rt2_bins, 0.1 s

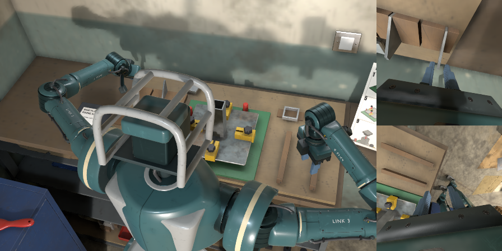R 364 -268 222, 0 0 -100, -70 -71 0, 44. L 571 515 106, 52 10 -85, -19 98 0, 24. Base. Camera -409 -383 1280, 54 37 -76, 47 -88 -9

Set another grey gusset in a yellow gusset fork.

0 128 128 128 128 128 128 153 128 128 121 128 128 128 200 128 128 128
